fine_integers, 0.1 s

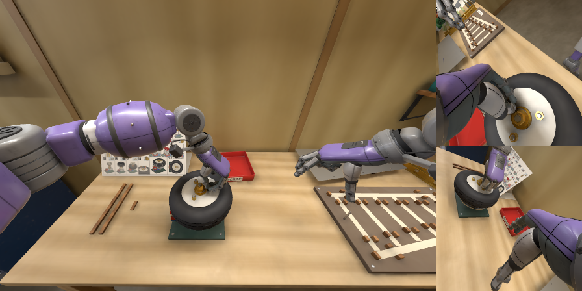R 415 -264 1070, 0 0 -100, 70 71 0, 96, tips 15 -12 123, 23 106 124, 6 106 125, -10 40 66. L 467 27 997, 3 26 -96, 12 96 26, 0, tips 15 -40 123, 23 -51 122, 6 -48 119, -10 -41 62. Base. Head 0 34. Camera 163 2 1360, 83 0 -56, 0 -100 0
41515,-26449,107027,11958,29006,-16,9600,1527,-1220,12288,2350,10605,12412,622,10638,12549,-972,4047,6597,46723,2696,99690,1860,30921,4154,0,1542,-3969,12258,2331,-5081,12205,560,-4788,11875,-986,-4122,6239,0,0,0,12,6004

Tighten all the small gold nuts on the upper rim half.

41613,-26561,106969,11962,29017,-3,9600,1499,-1198,12280,2343,10626,12452,673,10684,12530,-970,4048,6588,46806,2235,99330,1942,30933,4062,2211,1490,-2961,12463,2535,-6771,12612,662,-6783,12629,-984,-4013,6639,-9,17,7,8,6003
